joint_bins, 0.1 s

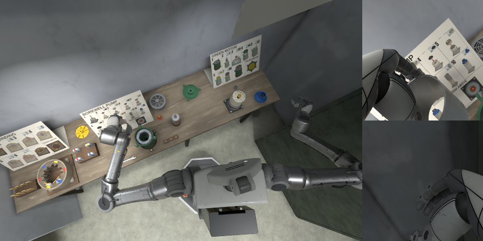R joints -31 95 0 131 7 -63 169, 515 -555 292, 76 11 -64, 15 -99 1, 34, tips 14 26 134, 26 76 136, 7 76 136, -11 43 71. L joints -21 67 37 134 63 -84 33, 416 562 307, 0 0 -100, -98 -19 0, 96, tips 9 7 134, 25 -106 137, 6 -103 136, -12 -102 131. Torso joints 813. Base. Camera 97 202 1436, 28 -1 -96, -7 -100 -1

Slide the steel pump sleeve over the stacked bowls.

128 128 128 128 128 128 128 84 128 128 128 128 128 128 128 128 128 128 128 128 139 138 119 131 131 126 141 198 128 128 128 128 128 128 128 128 128 128 128 128 128 128 128 128
